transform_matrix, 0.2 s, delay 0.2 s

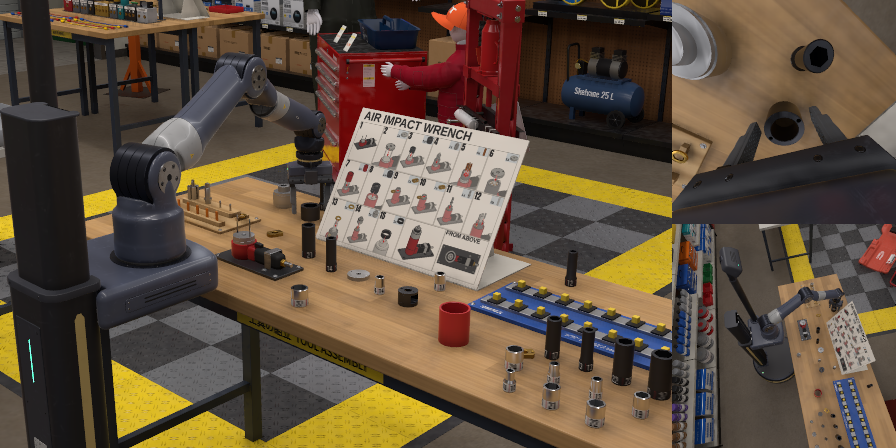R 673 149 27, 0 -1 -100, 77 -64 0, 72. Base. Camera -1069 -1582 833, 69 65 -33, 69 -73 0
matrix: 0.639 0.769 -0.002 0.673 0.769 -0.639 -0.007 0.149 -0.006 0.003 -1.000 0.027; gripper: 0.072
base: 0.000 0.000 0.000

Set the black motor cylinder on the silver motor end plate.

matrix: 0.639 0.769 -0.001 0.673 0.769 -0.639 -0.006 0.149 -0.005 0.003 -1.000 0.028; gripper: 0.032
